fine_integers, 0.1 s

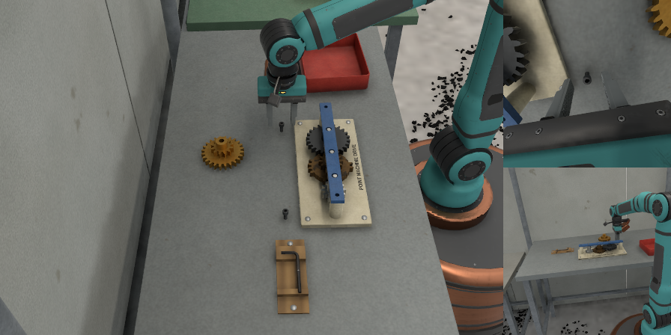R 562 178 39, 0 0 -100, 99 13 0, 44. Camera 469 1198 971, 11 -67 -73, -99 -13 -4
56242,17770,3934,-20751,-23577,-10,4395

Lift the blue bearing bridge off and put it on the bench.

56240,17776,7216,-20753,-23581,-27,4395
